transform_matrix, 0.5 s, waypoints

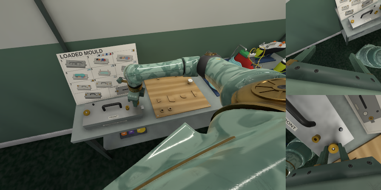R 422 -233 64, 1 0 -100, 65 -76 0, 31. L 365 324 399, 53 -20 -83, -77 -53 -36, 110. Base. Head -37 52. Camera 108 -45 592, 49 -37 -79, -60 -80 0
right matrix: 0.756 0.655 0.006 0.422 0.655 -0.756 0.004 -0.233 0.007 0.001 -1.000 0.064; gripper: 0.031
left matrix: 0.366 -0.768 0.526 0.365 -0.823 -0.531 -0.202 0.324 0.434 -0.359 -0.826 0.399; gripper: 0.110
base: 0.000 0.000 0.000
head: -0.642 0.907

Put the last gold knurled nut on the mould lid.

right matrix: 0.920 -0.392 0.006 0.421 -0.392 -0.920 0.001 -0.233 0.005 -0.003 -1.000 0.063; gripper: 0.000
